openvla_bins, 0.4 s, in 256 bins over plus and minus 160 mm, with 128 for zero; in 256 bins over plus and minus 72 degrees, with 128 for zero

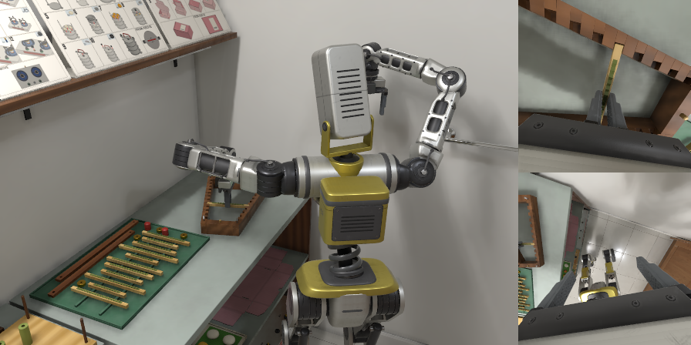R 376 -215 1702, 1 91 42, 100 -4 6, 110. L -123 122 1899, 1 91 42, -14 42 -90, 11. Base. Camera 960, -1 -91 -42

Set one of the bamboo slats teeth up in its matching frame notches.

128 128 128 128 128 128 255 128 128 128 128 128 128 48 128 128 128
